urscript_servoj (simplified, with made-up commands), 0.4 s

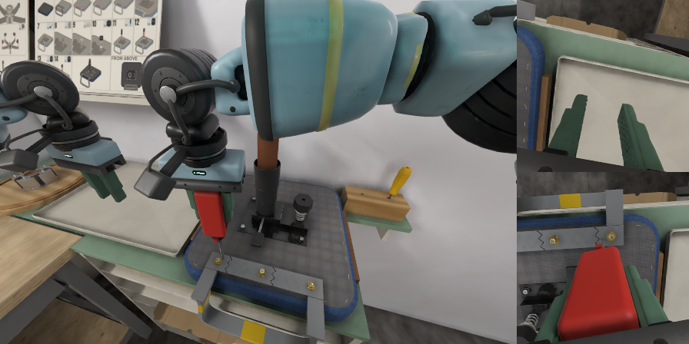R joints 147 1 -99 89 -57 83 -92, 399 79 247, 2 2 -100, 8 100 2, 42. L joints 144 57 -105 104 -71 98 -149, 464 318 234, -1 1 -100, 26 96 1, 32. Torso joints 438. Base. Head 0 35. Camera 185 0 486, 82 0 -57, 0 -100 0
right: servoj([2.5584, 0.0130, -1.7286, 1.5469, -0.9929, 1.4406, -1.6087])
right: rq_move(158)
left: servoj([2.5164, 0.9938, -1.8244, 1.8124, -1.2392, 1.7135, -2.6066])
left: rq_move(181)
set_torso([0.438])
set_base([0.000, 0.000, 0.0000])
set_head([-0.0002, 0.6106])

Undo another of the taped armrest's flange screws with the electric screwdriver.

right: servoj([2.5483, -0.0335, -1.7234, 1.4849, -0.9987, 1.4488, -1.6172])
right: rq_move(181)
left: servoj([2.5153, 0.9955, -1.8249, 1.8127, -1.2396, 1.7123, -2.6078])
set_base([0.000, 0.000, -0.0001])
set_head([-0.0018, 0.6115])
